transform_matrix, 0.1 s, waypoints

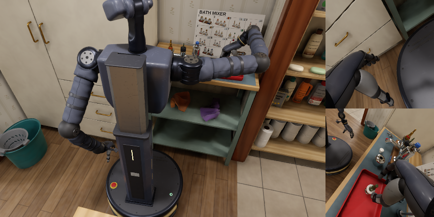R 468 -438 947, -10 1 -99, 6 100 0, 25, tips 15 19 124, 15 74 125, 7 44 74, -10 40 66, -22 39 59. L 68 242 409, 0 0 -100, -100 0 0, 96, tips 15 12 123, 21 -106 124, 4 -106 125, -13 -107 122, -28 -104 102. Base. Camera -770 -228 1673, 72 10 -68, 16 -99 1
right matrix: -0.993 0.062 -0.104 0.468 0.062 0.998 0.007 -0.438 0.104 0.001 -0.995 0.947; gripper: 0.025; thumb: 0.015 0.019 0.124; index: 0.015 0.074 0.125; middle: 0.007 0.044 0.074; ring: -0.010 0.040 0.066; little: -0.022 0.039 0.059
left matrix: 0.000 -1.000 0.000 0.068 -1.000 0.000 0.000 0.242 0.000 0.000 -1.000 0.409; gripper: 0.096; thumb: 0.015 0.012 0.123; index: 0.021 -0.106 0.124; middle: 0.004 -0.106 0.125; ring: -0.013 -0.107 0.122; little: -0.028 -0.104 0.102
base: 0.000 0.000 0.000

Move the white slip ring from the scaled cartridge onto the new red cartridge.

right matrix: -0.993 0.068 -0.101 0.468 0.067 0.998 0.008 -0.439 0.102 0.001 -0.995 0.905; ring: -0.010 0.040 0.065; little: -0.021 0.039 0.059
left matrix: 0.000 -1.000 0.000 0.067 -1.000 0.000 0.000 0.242 0.000 0.000 -1.000 0.408
